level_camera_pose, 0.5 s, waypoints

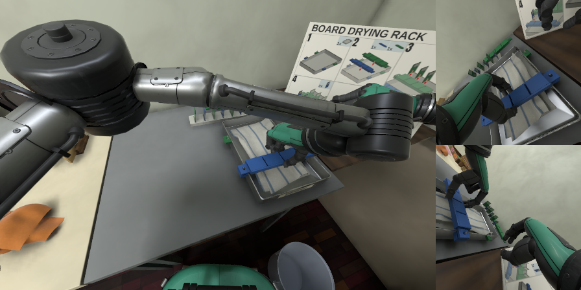R 325 263 329, -38 79 48, -77 -56 30, 20, tips 15 29 125, 23 64 125, 7 64 125, -10 40 66, -22 39 59. L 166 313 228, -2 100 0, 28 0 -96, 31, tips 16 -23 124, 24 -70 125, 7 -70 125, -10 -43 56, -22 -42 51. Base. Head 1 32. Camera 369, -1 76 65, 100 1 0
R581566332462579548423444530020t500500500i500500500m500500500r500500500l500500500 L541578307498600500528500404031t500500500i500500500m500500500r500500500l500500500 B500500500 E500500

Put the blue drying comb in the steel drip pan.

R581566332462579548422445529020t500501500i500499500 L542579307498600499528500404029t500501500r500501500
